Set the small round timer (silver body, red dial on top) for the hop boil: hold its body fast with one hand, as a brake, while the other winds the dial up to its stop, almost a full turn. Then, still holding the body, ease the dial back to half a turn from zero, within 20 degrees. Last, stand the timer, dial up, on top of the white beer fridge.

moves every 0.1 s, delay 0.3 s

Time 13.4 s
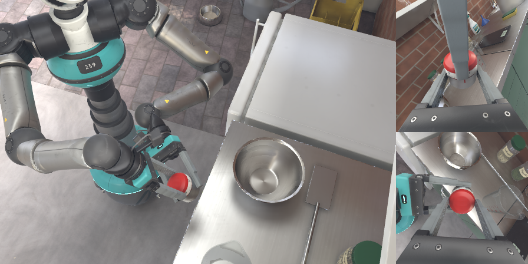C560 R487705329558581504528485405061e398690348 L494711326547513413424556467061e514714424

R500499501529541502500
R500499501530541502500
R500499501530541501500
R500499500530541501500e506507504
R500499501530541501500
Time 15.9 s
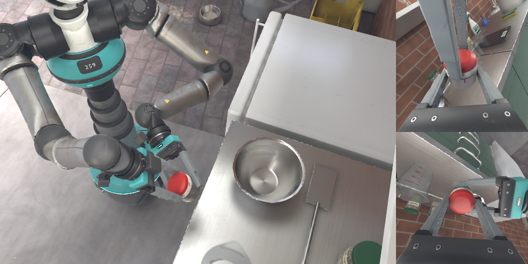C560 R487705329558582505489502599061e409700355 L494711326547513413424555467061e514714424

R500498500500500499511
hold
hold
hold
R500502500497496500500
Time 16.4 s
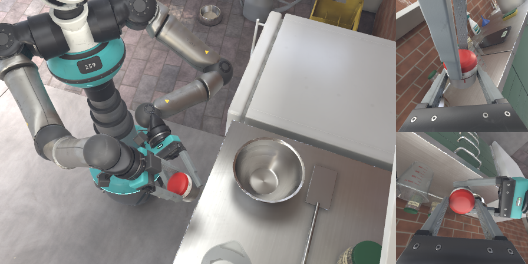C560 R487705329557582504489502599061e409699355 L494711326547513413424555467061e514714424

R500501500492489499500
R500500500484478499500
R499500500476467498500
R499500500472461498500e494497496
R500500500471458498500
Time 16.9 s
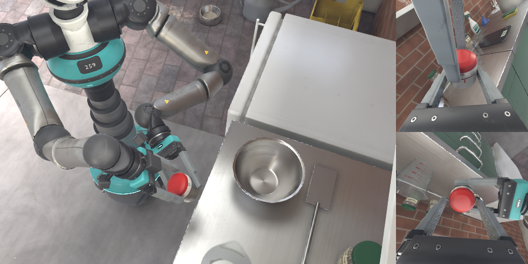C560 R487705329558581504484506599072e408699355 L494711326547513413424555467061e514714424

R500500501470458498500
R500500500470458498500
R500500500470458498500
R500500500470458498500
R500500500472461498500
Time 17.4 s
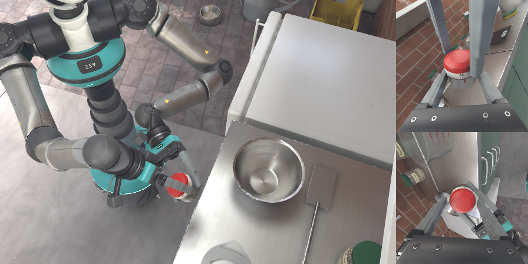C560 R487704329558581504427550548072e405697352 L494711326547513413424555467061e514714424

R500500500476466498500e496498498
R500500500482474498500
R500500500488483499500
R499500500493491499500
R500500500497496500500
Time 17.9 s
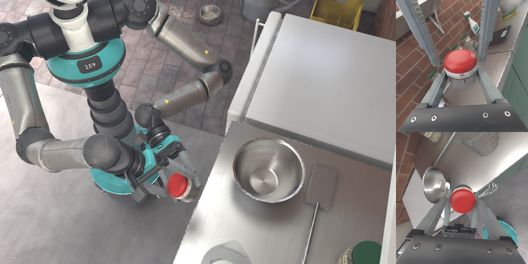C560 R487704329558581504426555460072e402694350 L494711326547513413424555467061e514714424

hold
hold
hold
hold
hold
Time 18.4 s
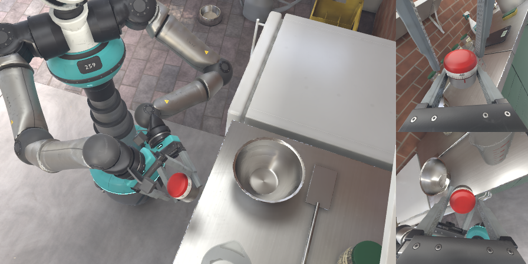C560 R487704329558581504436549441072e401693350 L494711326547513413424555467061e514714424

R499501500
hold
hold
hold
R500500501500500500482
